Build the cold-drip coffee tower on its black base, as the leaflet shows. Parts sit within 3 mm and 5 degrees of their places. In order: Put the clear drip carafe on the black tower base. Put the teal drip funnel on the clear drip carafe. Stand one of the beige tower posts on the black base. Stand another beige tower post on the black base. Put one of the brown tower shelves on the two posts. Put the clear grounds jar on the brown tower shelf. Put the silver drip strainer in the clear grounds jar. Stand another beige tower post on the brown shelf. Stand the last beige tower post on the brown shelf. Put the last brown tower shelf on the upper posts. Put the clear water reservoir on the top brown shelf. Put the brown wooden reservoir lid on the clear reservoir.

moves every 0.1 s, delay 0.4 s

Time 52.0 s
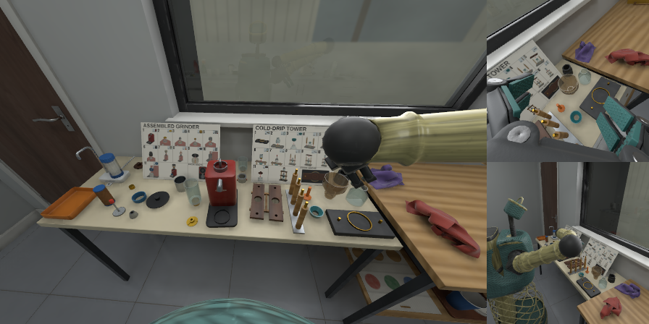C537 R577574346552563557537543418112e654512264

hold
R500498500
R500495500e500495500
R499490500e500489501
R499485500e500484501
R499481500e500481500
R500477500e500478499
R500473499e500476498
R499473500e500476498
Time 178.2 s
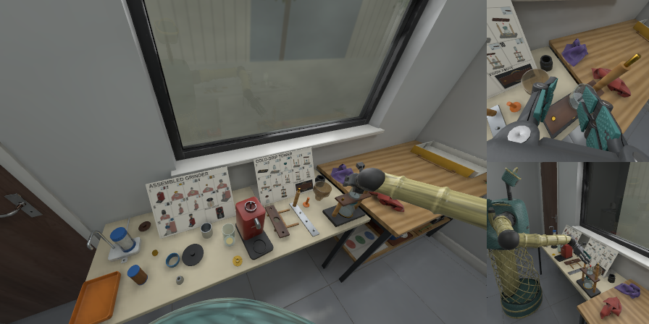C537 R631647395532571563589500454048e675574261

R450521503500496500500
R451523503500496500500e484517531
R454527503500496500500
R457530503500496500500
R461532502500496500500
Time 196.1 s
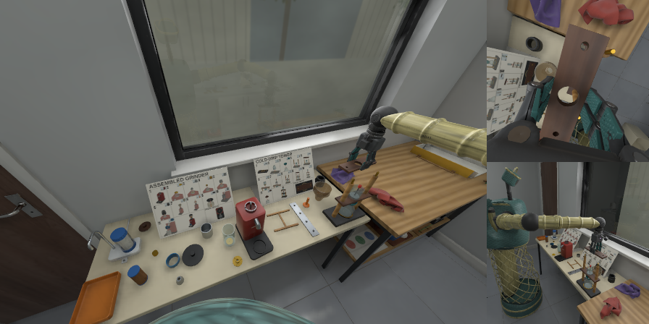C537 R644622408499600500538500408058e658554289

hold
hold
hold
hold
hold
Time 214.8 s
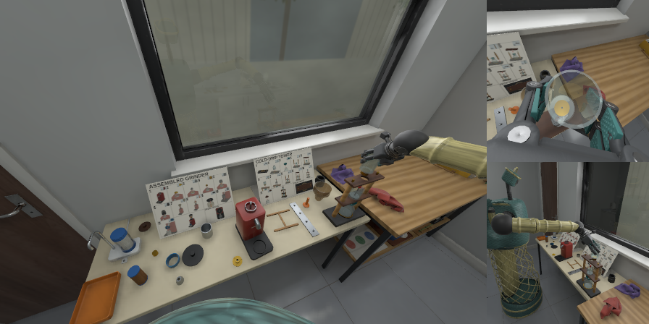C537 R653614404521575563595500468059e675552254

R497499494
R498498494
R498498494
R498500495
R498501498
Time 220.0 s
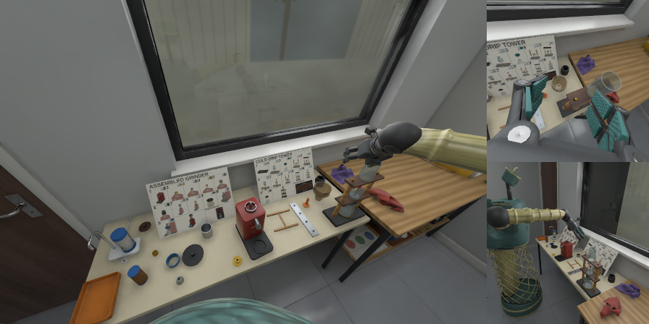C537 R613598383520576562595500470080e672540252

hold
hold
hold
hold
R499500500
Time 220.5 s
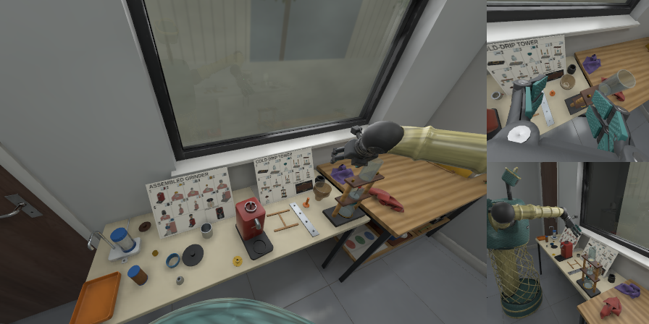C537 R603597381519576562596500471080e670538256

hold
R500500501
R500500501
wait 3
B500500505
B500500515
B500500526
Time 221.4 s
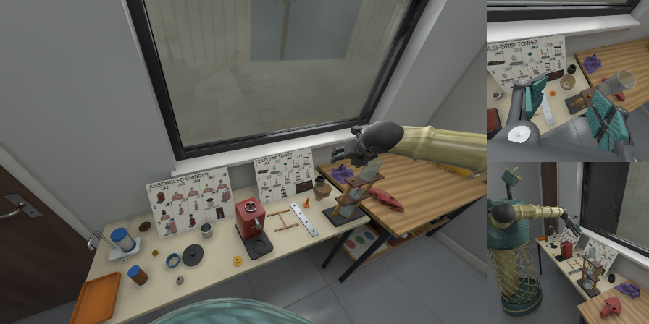C537 R604597381519576562596500471080e670538256

R497500502 B500500536
B500500545
B500500554
R499500500 B500500561
R498500501 B500500568
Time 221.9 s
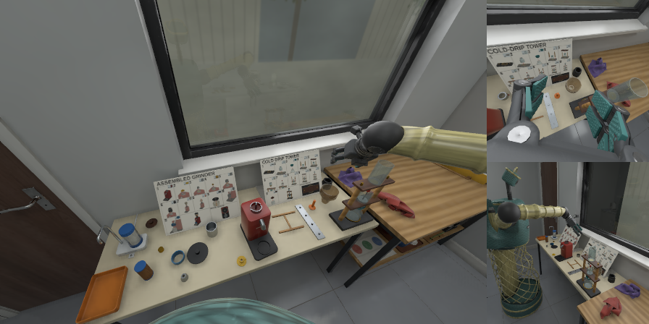C537 R603597381519576562596500471080e671538253

B500500573
R498500500500499500500 B500500577
B500500579
R499499500500500500500 B500500580
B500500579
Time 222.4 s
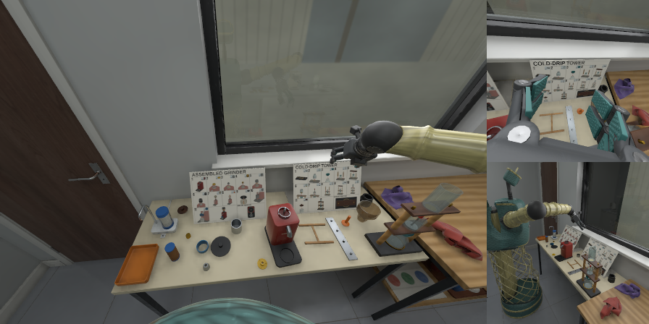C537 R603598382519576562596500471080e670537257

B500500577
B500500573
B500500568
B500500562
R500500499 B500500554
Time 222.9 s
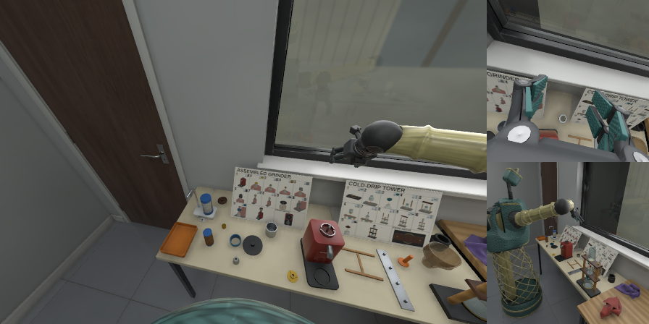C537 R603598382519576562596500471080e671537251

B500500546
B500500536
R500499499 B500500526
R501499498 B500500516
R502499498
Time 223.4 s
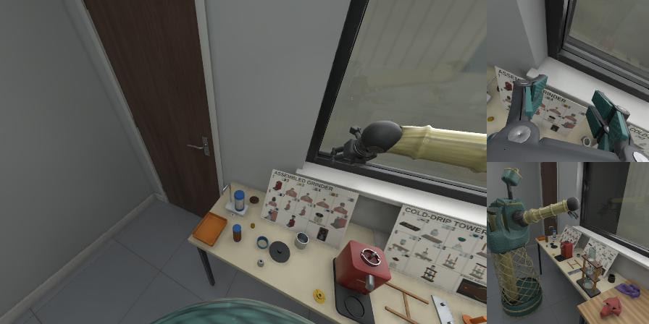C537 R603598382519577562596500471080e671537253

hold
hold
hold
hold
R493503503500500500464
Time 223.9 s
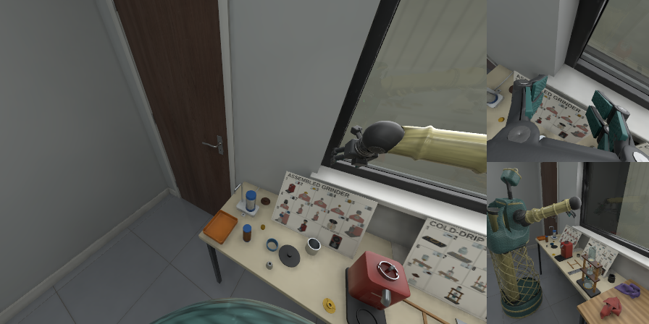C537 R604598381519576562596500471080e670538256

R487507507
R476516514499499500500
R466524519498499500500
R460528521498499500500
R459529521499498500500
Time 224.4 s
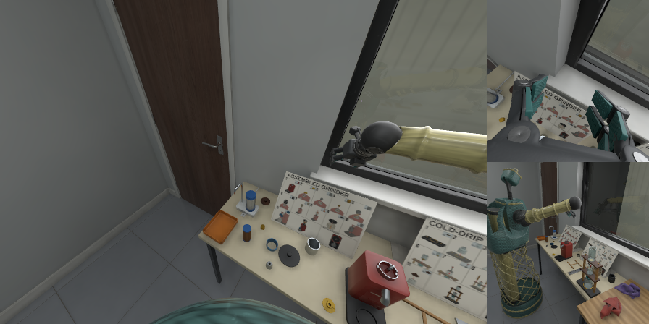C537 R602598382518576562596500471076e670538257

R460529521499498500500e477508545
R460530521499499501500
R459530523499499501500
R458529523499498501500
R457529522499498501500
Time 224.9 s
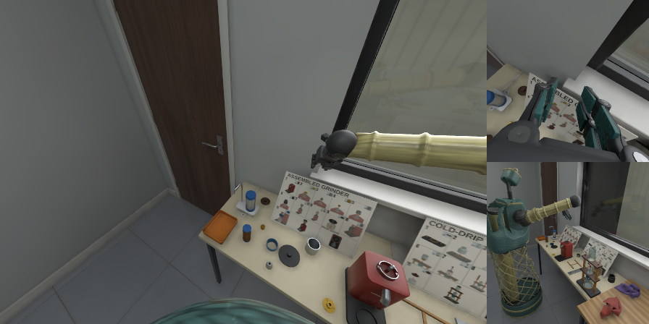C537 R583612393517578560596499474044e660536277

R459529521499498500500
R461530521499498500500
R462532521499498501500
R464536519499499501500
R467539517499499501500e472527529
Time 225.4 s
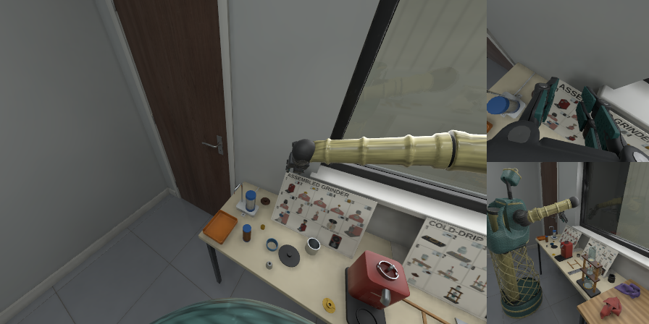C537 R561628405515580558597500476044e645542301

R472543515499498500500e476531525
R478546512499498500500
R486550508499498501500
R493552504499498501500
R498552501
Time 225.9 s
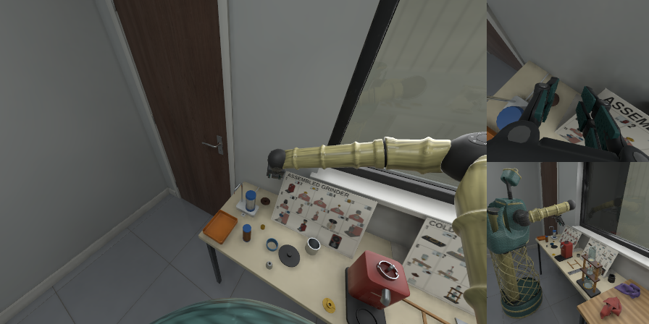C537 R542648416513582556598500478044e627553320

R501549500499499500500
R501543500
R501534501500499500500
R501523502500499501500
R501514503
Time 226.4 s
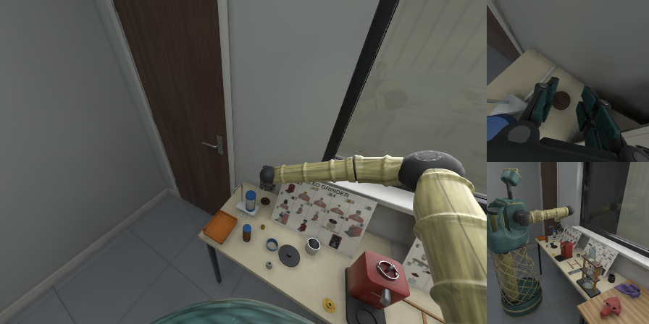C537 R536675419511583554598500481044e619570329

R501506502
R501502500
hold
R500500499
hold
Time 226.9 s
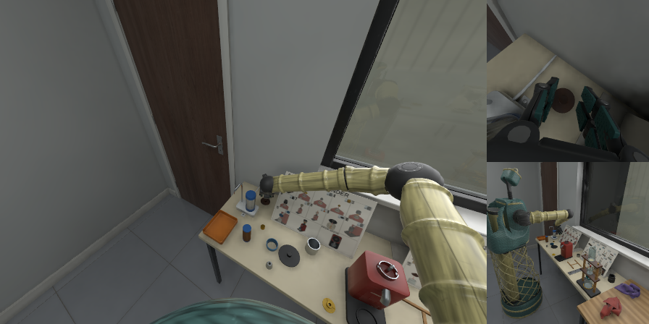C537 R536690420510584553598500482044e616580331

R499500500
R499501501
R499508503
R500516505
R501521507
R500522507
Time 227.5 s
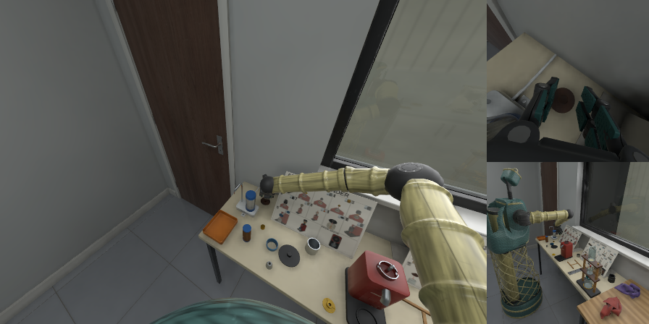C537 R537690420510584554598500482044e616581331

R500518504
R500512503
hold
hold
hold
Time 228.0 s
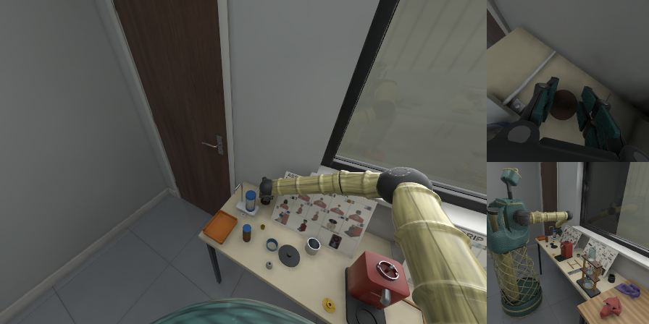C537 R537698423510584553598500482044e613587332

R500500500
hold
hold
R500500499
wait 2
R500500500
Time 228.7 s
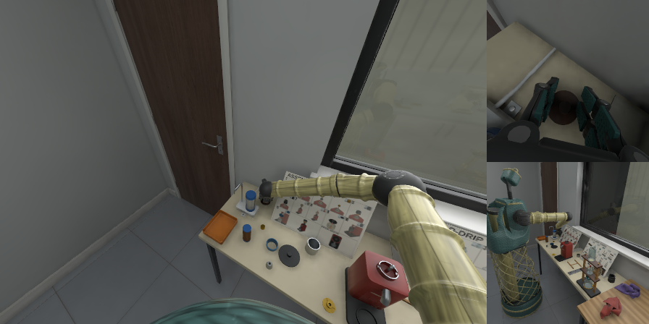C537 R537702424510584554598500482044e612589332

R500500500500500500467
hold
hold
hold
hold
hold
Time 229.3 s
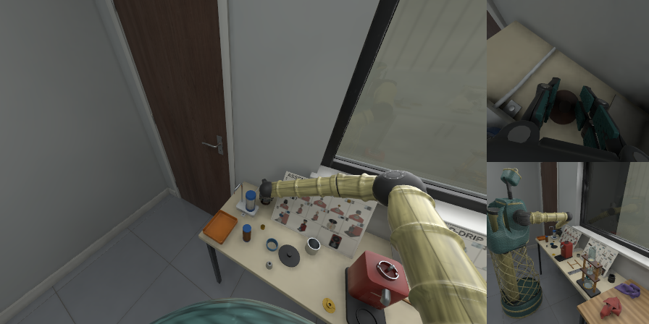C537 R537702424510584554598500482029e613589332

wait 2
R500490500
R500478500
R500463500500501500500
R500454500
R499449500499502500500
R499447500
R500446500500502499500
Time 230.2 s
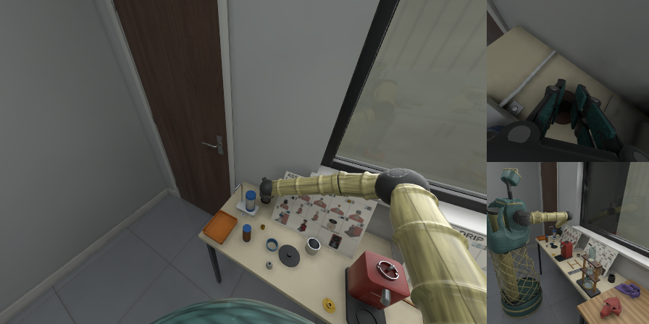C537 R537696423510584554598500482021e614583331

R501446500500502499500
R503447499500503500500e507471492
R507447497e511472489
R515450493499502500500
R521453489499503500500
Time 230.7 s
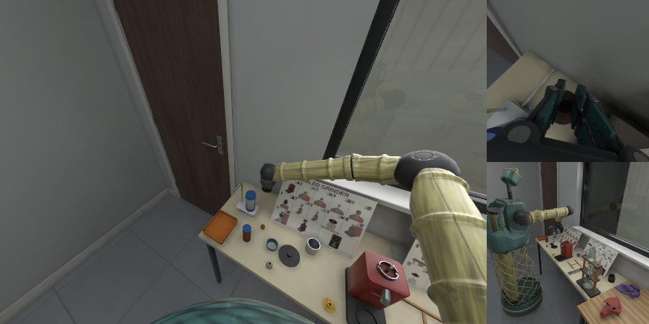C537 R537670423511584553598500479021e617569329

R529461484500503500500
R535467481500503500500
R541475478
R544482477499502500500
R545487476500503499500
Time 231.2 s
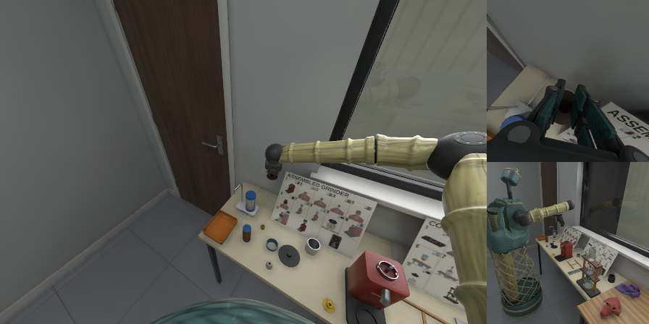C537 R544641420514584553597500474021e628550319

R546491475500503499500e534498464
R547493475499502500500
R547493475499502500500
R547492475500502500500
R547492475500503500500
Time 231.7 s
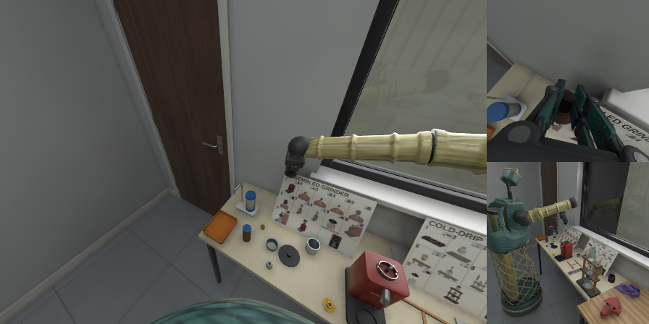C537 R565630408516584552596500470021e642544305

R546492475
R545492475499502499500e526505457
R544493476499502499500
R541493478500502500500
R535494481500502500500
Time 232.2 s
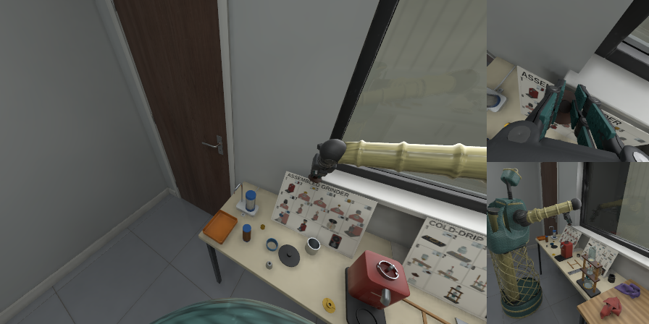C537 R590626394518584552594501467021e660544282

R527494485
R518494491
R511495494
R505497497
R501498499500501500500
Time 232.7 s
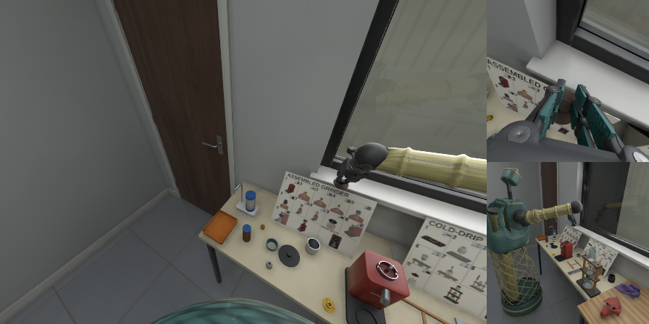C537 R613622382519584551593501464021e672547259

hold
hold
R498500501
hold
R500500499 B500500498
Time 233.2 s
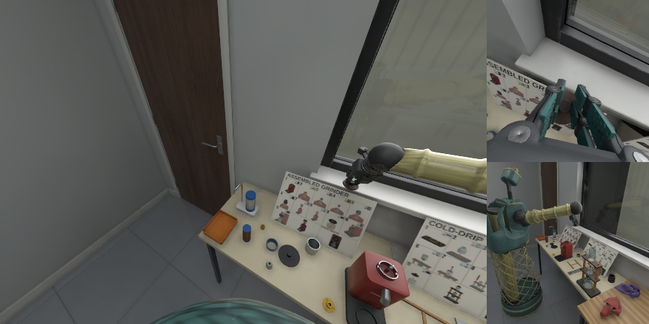C537 R619620379520584551593500463021e674547253

B500500491
R500499499 B500500480
B500500468
R501499499 B500500458
B500500448
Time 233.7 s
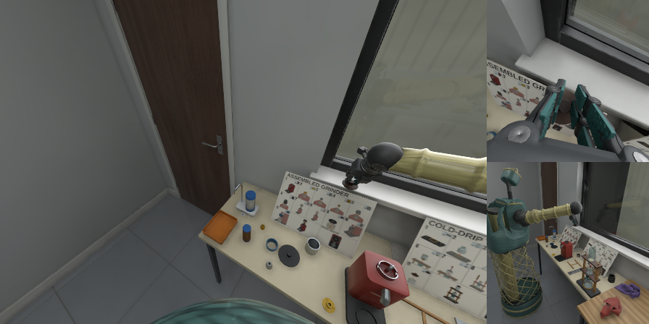C537 R619621379520584551593500463021e674547253

R500499498 B500500440
R500499498 B500500434
B500500428
B500500424
B500500422
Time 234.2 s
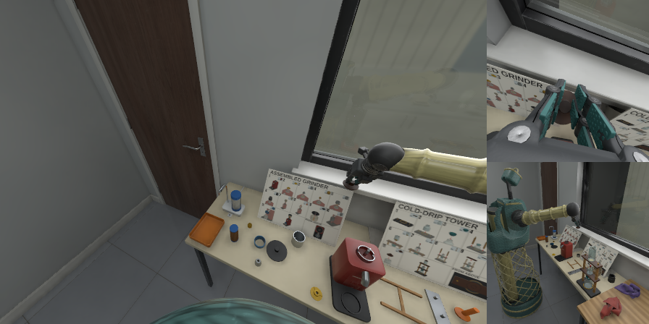C537 R619620378520584551593500463021e674547253

B500500421
B500500422
B500500425
B500500429
R499500500 B500500435
